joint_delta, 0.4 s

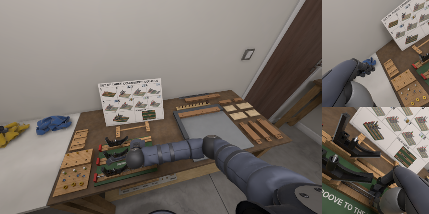R joints 48 13 -87 101 7 -90 89, 464 40 26, 8 0 -100, 100 -4 8, 0, tips 14 41 124, 23 52 126, 7 53 125, -10 43 56, -22 42 51. L joints 102 97 -67 133 91 -86 37, 372 371 389, 0 0 -100, -100 0 0, 96, tips 15 12 123, 21 -106 124, 4 -106 125, -13 -107 122, -28 -104 102. Torso joints 802. Base. Camera 132 -20 658, 71 -18 -68, -24 -97 0

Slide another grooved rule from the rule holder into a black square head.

R506434493445501491507500t501517493i498490496m498493496r500500500l501499501 L501502500501501500499500 B500500500
